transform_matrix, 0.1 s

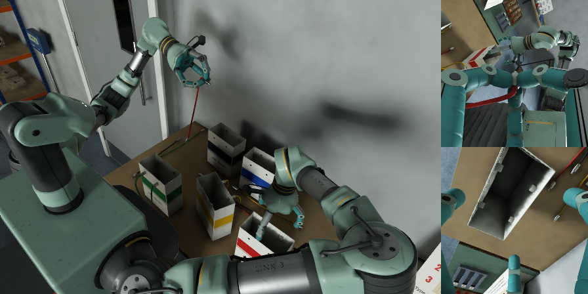R 424 -263 1106, 0 0 -100, 100 1 0, 122, tips 0 -69 146, 60 34 146, -60 35 146. L 519 89 1370, 0 -94 -34, 9 -34 94, 6, tips 0 11 132, 10 -5 132, -10 -5 132. Base. Camera -44 -408 1801, 59 44 -68, 64 -76 6
right matrix: -0.009 1.000 0.002 0.424 1.000 0.009 0.003 -0.263 0.003 0.002 -1.000 1.106; gripper: 0.122; thumb: 0.000 -0.069 0.146; index: 0.060 0.034 0.146; middle: -0.060 0.035 0.146
left matrix: 0.996 0.088 -0.002 0.519 0.028 -0.341 -0.940 0.089 -0.084 0.936 -0.342 1.370; gripper: 0.006; thumb: 0.000 0.011 0.132; index: 0.010 -0.005 0.132; middle: -0.010 -0.005 0.132
base: 0.000 0.000 0.000

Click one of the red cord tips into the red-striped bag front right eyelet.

right matrix: -0.009 1.000 0.001 0.423 1.000 0.009 0.003 -0.266 0.003 0.001 -1.000 1.077; middle: -0.060 0.034 0.146
left matrix: 0.996 0.088 -0.002 0.520 0.028 -0.340 -0.940 0.089 -0.084 0.936 -0.342 1.370; gripper: 0.007; thumb: 0.000 -0.005 0.119; index: -0.012 0.008 0.111; middle: 0.013 0.007 0.111
base: 0.000 0.000 -0.001
